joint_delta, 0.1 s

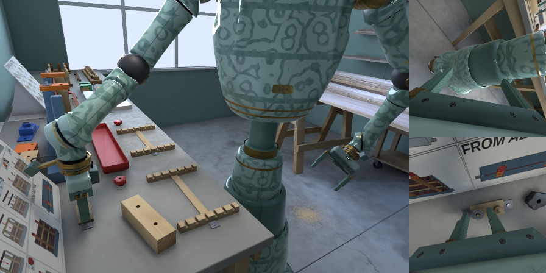R joints 7 37 -3 65 65 -89 73, 341 -511 829, -1 0 -100, -86 -50 1, 41. L joints 1 46 -111 57 -112 -62 38, -7 276 739, 30 -72 -62, -45 -68 58, 110. Torso joints 500. Base. Camera 847 -232 1258, -92 2 -39, 1 100 4

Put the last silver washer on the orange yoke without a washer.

R497500500505495505502460 L500500500500500500500500 B500500500
